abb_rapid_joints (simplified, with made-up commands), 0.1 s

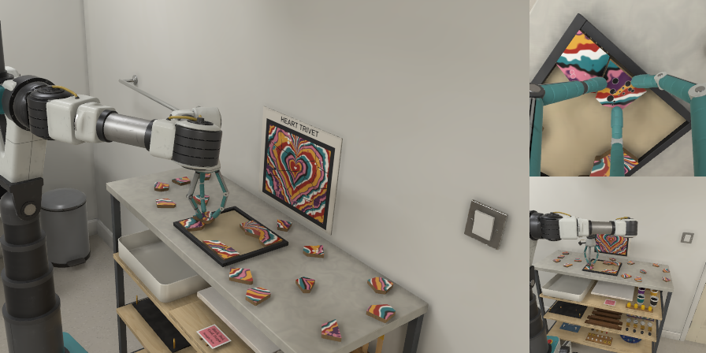R joints 91 72 -102 133 81 -81 60, 433 -300 38, 1 0 -100, 100 3 1, 37, tips 0 -22 199, 22 13 200, -24 13 200. Torso joints 389. Base. Camera -549 -1445 792, 68 63 -38, 70 -72 6
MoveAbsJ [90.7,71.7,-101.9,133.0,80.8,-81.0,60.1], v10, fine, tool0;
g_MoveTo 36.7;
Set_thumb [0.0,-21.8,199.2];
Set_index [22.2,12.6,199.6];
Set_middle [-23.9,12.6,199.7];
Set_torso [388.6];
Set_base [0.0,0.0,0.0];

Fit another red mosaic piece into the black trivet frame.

MoveAbsJ [90.2,71.5,-102.2,133.0,80.1,-80.5,60.5], v30, fine, tool0;
g_MoveTo 22.2;
Set_thumb [0.0,-11.8,196.8];
Set_index [8.8,5.0,196.1];
Set_middle [-8.5,4.4,195.2];
Set_base [0.0,-0.1,0.0];
